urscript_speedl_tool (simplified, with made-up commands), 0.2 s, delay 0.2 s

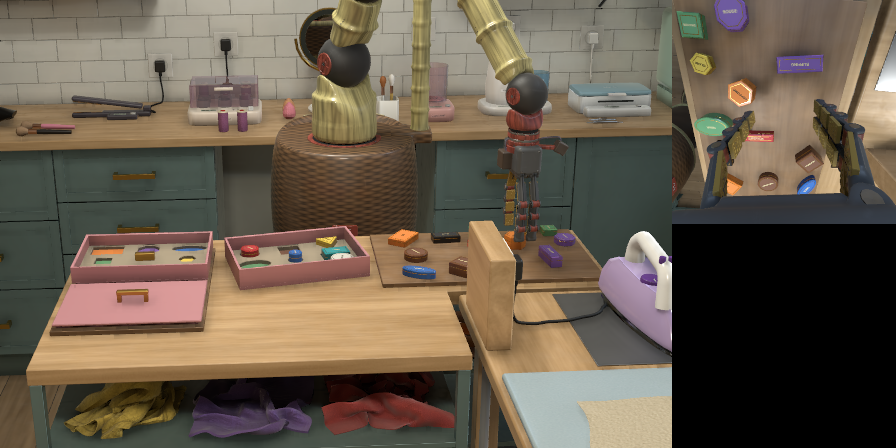R 368 743 2046, -2 100 1, 19 1 -98, 85. Camera 829, 0 34 94, 100 1 0

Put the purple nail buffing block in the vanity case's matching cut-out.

speedl(in_tool([0.089, 0.035, 0.048, 0.00, 0.00, 0.00]), a=5)
rq_move(91)
